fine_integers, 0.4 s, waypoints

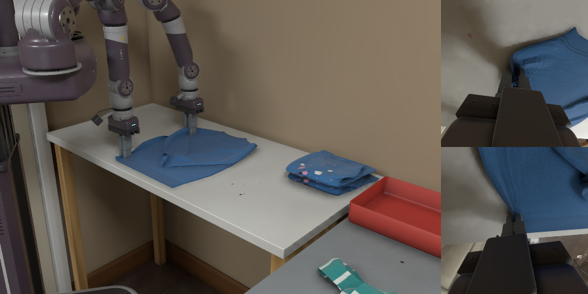R 213 107 14, -1 0 -100, 62 -79 -1, 7. L 449 263 15, -1 0 -100, 56 -83 0, 16. Base. Camera 195 -1341 624, 20 90 -38, 97 -22 0
21293,10700,1428,-29651,-10202,139,660,44870,26310,1545,30030,9216,-105,1610,0,0,0

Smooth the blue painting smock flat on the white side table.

21431,10480,1166,-29655,-10218,181,256,45055,26116,1499,30066,9224,-17,714,-11,8,-3
